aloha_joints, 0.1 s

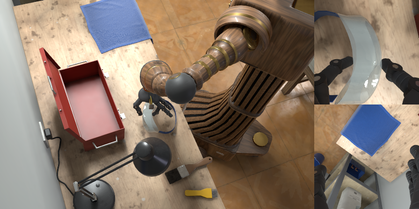R joints 112 -21 5 9 -115 -66, 666 19 1393, 0 0 -100, 0 100 0, 126, tips 0 -75 145, 23 74 147, 0 74 147, -23 74 147. L joints -47 110 127 -115 63 82, 304 479 944, -14 31 -94, 90 43 0, 41, tips 0 31 145, 23 -103 129, 0 -28 147, -23 -103 129. Torso joints 845. Camera 102 1158 2409, 11 -45 -89, -91 -41 9
[-0.816, 1.919, 2.209, -2.010, 1.106, 1.434, 0.33, 0.000, 0.031, 0.145, 0.023, -0.103, 0.129, 0.000, -0.028, 0.147, -0.023, -0.103, 0.129, 1.947, -0.373, 0.092, 0.149, -2.012, -1.158, 1.00, 0.000, -0.075, 0.145, 0.023, 0.074, 0.147, 0.000, 0.074, 0.147, -0.023, 0.074, 0.147, 0.845]

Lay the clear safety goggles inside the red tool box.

[-0.816, 1.918, 2.209, -2.010, 1.107, 1.433, 0.19, 0.000, 0.027, 0.145, 0.023, -0.103, 0.129, 0.000, -0.025, 0.147, -0.023, -0.103, 0.129, 1.948, -0.373, 0.091, 0.149, -2.011, -1.158, 1.00, 0.000, -0.075, 0.145, 0.023, 0.074, 0.147, 0.000, 0.074, 0.147, -0.023, 0.074, 0.147, 0.845]
